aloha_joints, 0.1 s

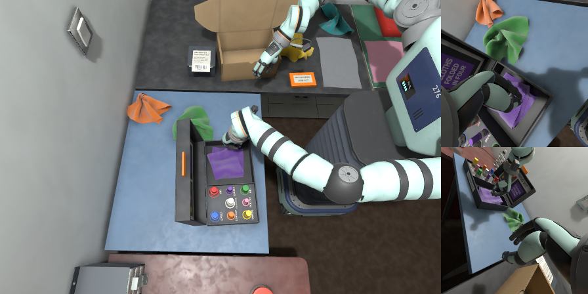R joints 49 77 -50 122 77 -55 43, 470 -215 162, 7 5 -100, 82 57 8, 26, tips 13 20 104, 17 59 105, 3 58 105. L joints 86 25 -84 58 107 -80 64, 565 43 80, -46 8 -88, -87 17 47, 0, tips 13 -37 102, 17 -45 104, 3 -44 104. Torso joints 266. Base. Camera 647 379 870, -2 -39 -92, -100 1 2
[1.493, 0.434, -1.467, 1.005, 1.872, -1.397, 1.110, 0.00, 0.013, -0.037, 0.102, 0.017, -0.045, 0.104, 0.003, -0.044, 0.104, 0.861, 1.340, -0.871, 2.131, 1.336, -0.960, 0.750, 0.32, 0.013, 0.020, 0.104, 0.017, 0.059, 0.105, 0.003, 0.058, 0.105, 0.266, 0.000, 0.000, 0.000]

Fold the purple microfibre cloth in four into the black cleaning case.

[1.474, 0.410, -1.476, 0.979, 1.841, -1.373, 1.112, 0.00, 0.013, -0.034, 0.103, 0.017, -0.045, 0.105, 0.003, -0.046, 0.105, 0.861, 1.339, -0.871, 2.131, 1.336, -0.959, 0.750, 0.33, 0.013, 0.020, 0.104, 0.017, 0.059, 0.106, 0.003, 0.059, 0.106, 0.266, 0.000, 0.000, 0.000]
